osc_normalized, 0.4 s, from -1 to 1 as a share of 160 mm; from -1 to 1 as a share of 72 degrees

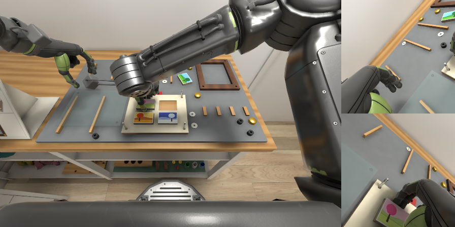R 410 94 43, -1 -1 -100, 100 0 -1, 42, tips 15 18 124, 24 75 125, 6 75 125, -10 43 56, -22 42 51. L 440 282 136, -1 0 -100, -95 32 1, 58, tips 15 -10 124, 23 -83 126, 6 -83 125, -10 -40 66, -22 -39 59. Base. Head 0 54. Camera 95 2 409, 59 0 -81, 0 -100 0

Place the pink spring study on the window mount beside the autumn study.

[0.005, -0.083, 0.144, -0.001, -0.006, 0.014, -0.03, -0.001, -0.051, 0.001, -0.001, 0.034, 0.000, -0.001, 0.041, 0.002, 0.000, 0.000, 0.000, 0.000, 0.000, 0.000, 0.018, -0.054, -0.009, -0.001, 0.001, -0.014, -0.22, 0.000, 0.000, 0.000, 0.000, 0.000, 0.000, 0.000, 0.000, 0.000, 0.000, 0.000, 0.000, 0.000, 0.000, 0.000, 0.000, 0.000, 0.000, 0.000, 0.000]
